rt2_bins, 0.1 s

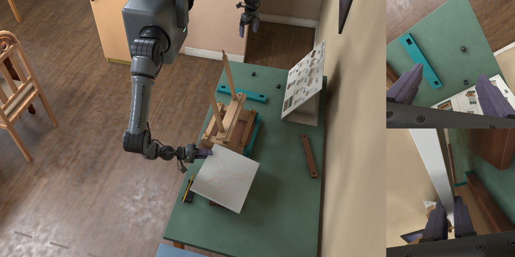R 291 -249 119, 91 36 -19, -18 -6 -98, 15. L 329 499 332, 0 0 -100, 68 74 0, 85. Base. Camera 520 -1227 1464, -20 63 -75, 96 27 -2

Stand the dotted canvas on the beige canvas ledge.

0 134 126 131 128 128 128 255 128 128 128 128 128 128 24 128 128 128
